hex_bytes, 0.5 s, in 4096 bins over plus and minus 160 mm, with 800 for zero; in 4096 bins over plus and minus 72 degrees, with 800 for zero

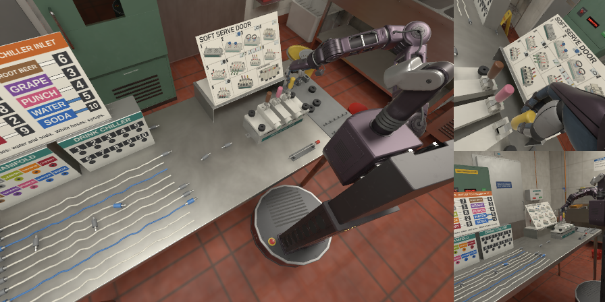R 313 654 761, 2 100 3, -89 1 46, 14, tips 12 25 105, 20 51 105, 5 53 106, -9 36 47, -18 35 43. Base. Camera 1703, 3 86 52, 100 -4 0

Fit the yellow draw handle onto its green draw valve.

801803895800800800FF5800800800800800800800800800800800800800800800800800800
